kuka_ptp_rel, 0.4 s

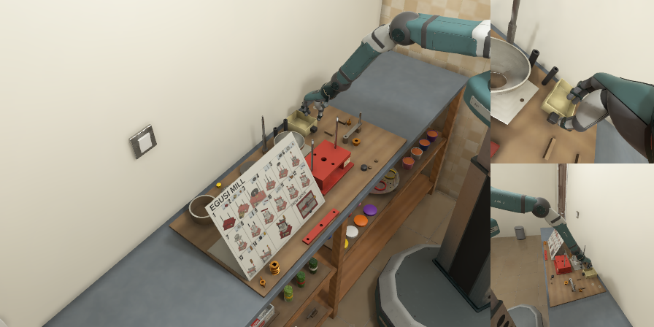R joints 68 91 58 -6 0, 325 -611 113, 0 1 -100, 38 -93 -1, 41, tips 15 19 125, 24 75 126, 6 75 125. Torso joints 965. Base. Camera 1087 696 1378, -23 -67 -71, -91 40 -8

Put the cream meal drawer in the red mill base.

PTP_REL {A1 0.24, A2 0.16, A3 -0.10, A4 -0.43, A5 0.23}
GRIP(41.4)
